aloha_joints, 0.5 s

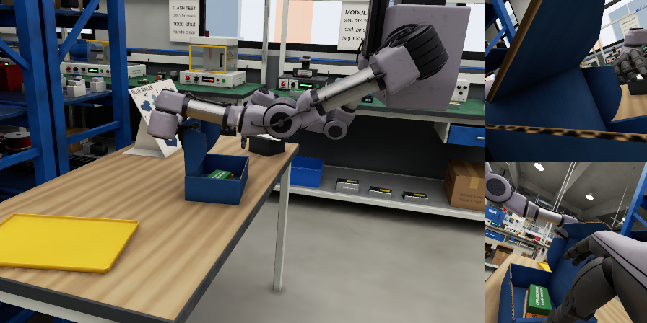R joints 13 24 100 100 -74 -49, 500 -158 143, 5 73 -68, 40 61 68, 94, tips 15 -8 124, 25 101 126, 5 101 126, -16 101 122, -39 99 105. L joints 54 -6 44 70 -83 -61, 651 -22 165, -12 -64 -76, -32 75 -58, 94, tips 15 7 124, 25 -101 125, 5 -101 125, -16 -101 122, -39 -97 106. Torso joints 444. Base. Camera 316 1220 498, 11 -95 -30, -99 -13 4
[0.946, -0.097, 0.775, 1.225, -1.448, -1.073, 0.97, 0.015, 0.007, 0.124, 0.025, -0.101, 0.125, 0.005, -0.101, 0.125, -0.016, -0.101, 0.122, -0.039, -0.097, 0.106, 0.229, 0.419, 1.738, 1.746, -1.291, -0.860, 0.98, 0.015, -0.008, 0.124, 0.025, 0.101, 0.126, 0.005, 0.101, 0.126, -0.016, 0.101, 0.122, -0.039, 0.099, 0.105, 0.444, 0.000, 0.000, 0.000]

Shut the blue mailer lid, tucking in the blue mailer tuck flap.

[0.947, -0.098, 0.774, 1.224, -1.448, -1.073, 0.98, 0.015, 0.007, 0.124, 0.025, -0.101, 0.125, 0.005, -0.101, 0.125, -0.016, -0.101, 0.122, -0.038, -0.098, 0.105, 0.268, 0.453, 1.662, 1.792, -1.310, -0.897, 0.98, 0.015, -0.008, 0.124, 0.026, 0.100, 0.126, 0.005, 0.101, 0.125, -0.016, 0.101, 0.122, -0.039, 0.098, 0.105, 0.444, 0.000, 0.000, 0.000]
